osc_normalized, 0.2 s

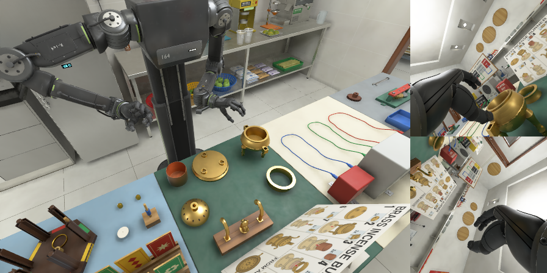R 368 -262 319, 95 -29 9, 25 92 30, 31, tips 13 17 105, 20 61 106, 5 61 105, -8 34 56, -18 32 50. L 344 138 169, 69 36 -63, -55 -30 -78, 59, tips 13 -3 104, 20 -75 105, 5 -76 105, -8 -34 55, -18 -33 50. Base. Camera 872 -298 705, -64 33 -69, 49 87 -4

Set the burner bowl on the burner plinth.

[-0.023, 0.020, -0.073, 0.165, 0.150, -0.059, 0.24, 0.000, 0.000, 0.000, 0.000, 0.000, 0.000, 0.000, 0.000, 0.000, 0.000, 0.000, 0.000, 0.000, 0.000, 0.000, 0.000, 0.000, 0.000, 0.000, 0.000, 0.000, -0.46, 0.000, 0.000, 0.000, 0.000, 0.000, 0.000, 0.000, 0.000, 0.000, 0.000, 0.000, 0.000, 0.000, 0.000, 0.000, 0.000, 0.000, 0.000]
